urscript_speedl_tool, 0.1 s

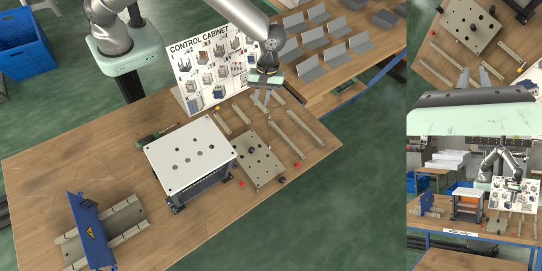R 223 589 459, 8 96 -26, -96 14 25, 22. Base. Camera 750, 2 88 47, 100 -2 0

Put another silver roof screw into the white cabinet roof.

speedl(in_tool([-0.123, -0.100, 0.152, 0.18, 0.15, -1.36]), a=5)
rq_move(203)
set_base([0.000, 0.000, 0.00])
